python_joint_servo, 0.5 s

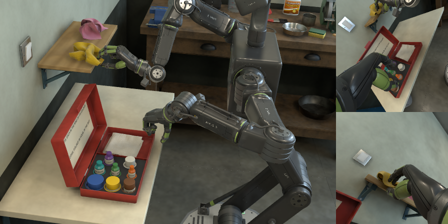R joints 122 -9 -145 102 -164 97 -32, 602 8 1152, 95 -3 -30, 30 -1 95, 17, tips 15 32 124, 24 64 125, 6 64 125, -10 40 65, -21 39 59. L joints 87 104 -78 130 106 -55 -15, 339 337 1054, 8 -6 -100, -78 62 -10, 40, tips 15 -19 124, 24 -74 125, 6 -75 125, -10 -40 66, -22 -39 60. Torso joints 439. Base. Camera 210 1626 1965, 6 -84 -53, -99 -10 5
right.servo_j([2.133, -0.150, -2.531, 1.785, -2.864, 1.699, -0.555])
right.gripper.move(0.017)
right.move_thumb(0.015, 0.032, 0.124)
right.move_index(0.024, 0.064, 0.125)
right.move_middle(0.006, 0.064, 0.125)
right.move_ring(-0.010, 0.040, 0.065)
right.move_little(-0.021, 0.039, 0.059)
left.servo_j([1.518, 1.822, -1.363, 2.269, 1.854, -0.958, -0.268])
left.gripper.move(0.040)
left.move_thumb(0.015, -0.019, 0.124)
left.move_index(0.024, -0.074, 0.125)
left.move_middle(0.006, -0.075, 0.125)
left.move_ring(-0.010, -0.040, 0.066)
left.move_little(-0.022, -0.039, 0.060)
torso.move(0.439)
base.move(0.000, 0.000, 0.000)

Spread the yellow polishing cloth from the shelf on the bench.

right.servo_j([2.133, -0.149, -2.532, 1.787, -2.865, 1.700, -0.554])
right.gripper.move(0.011)
right.move_thumb(0.015, 0.034, 0.123)
right.move_index(0.023, 0.063, 0.125)
right.move_middle(0.006, 0.062, 0.124)
right.move_ring(-0.010, 0.041, 0.066)
left.move_index(0.023, -0.074, 0.125)
left.move_middle(0.006, -0.074, 0.125)
left.move_ring(-0.010, -0.040, 0.067)
left.move_little(-0.021, -0.039, 0.060)
